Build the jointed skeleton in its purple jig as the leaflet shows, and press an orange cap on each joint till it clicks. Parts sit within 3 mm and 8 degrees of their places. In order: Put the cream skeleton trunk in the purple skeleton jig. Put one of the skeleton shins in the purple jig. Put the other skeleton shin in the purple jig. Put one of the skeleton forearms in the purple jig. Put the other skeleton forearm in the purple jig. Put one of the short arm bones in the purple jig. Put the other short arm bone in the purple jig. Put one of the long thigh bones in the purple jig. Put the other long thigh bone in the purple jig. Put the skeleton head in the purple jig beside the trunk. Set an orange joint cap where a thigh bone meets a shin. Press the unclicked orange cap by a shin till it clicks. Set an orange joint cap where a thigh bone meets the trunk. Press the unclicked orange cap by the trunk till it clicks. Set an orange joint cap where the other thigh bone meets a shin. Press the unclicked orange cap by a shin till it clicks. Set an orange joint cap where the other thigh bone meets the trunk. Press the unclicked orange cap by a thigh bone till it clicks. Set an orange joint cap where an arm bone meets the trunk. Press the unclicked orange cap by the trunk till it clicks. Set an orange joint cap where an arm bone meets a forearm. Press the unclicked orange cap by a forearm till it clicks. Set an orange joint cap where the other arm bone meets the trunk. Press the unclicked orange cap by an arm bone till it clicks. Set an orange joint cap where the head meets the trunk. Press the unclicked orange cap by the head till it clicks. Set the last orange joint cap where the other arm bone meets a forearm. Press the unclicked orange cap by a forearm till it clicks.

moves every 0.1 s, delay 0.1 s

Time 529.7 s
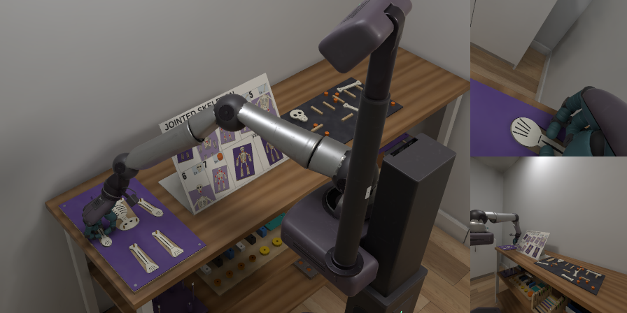C541 R403839542503600496414500449003t518533607i518557608m507545562r490543556l478542551e500741563

hold
Rt500505497i501496498
Rt500502499i500499499
Rt500499500i500501500
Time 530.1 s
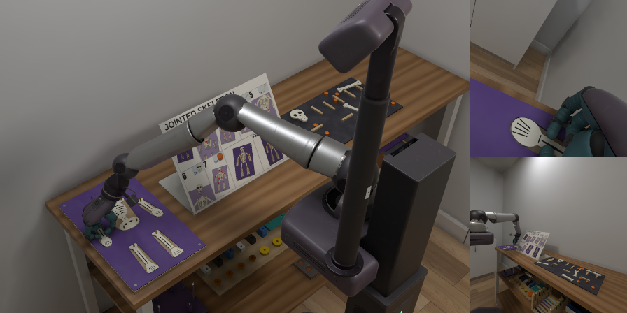C541 R403839542503600496414500449003t518533607i519557608m507545562r490543556l478542551e499742563

Rt500496500i499503500
Rt500494500i499505500
Rt500497500i499506500m500499505r500498504l500499504
Rm500498507l500499503
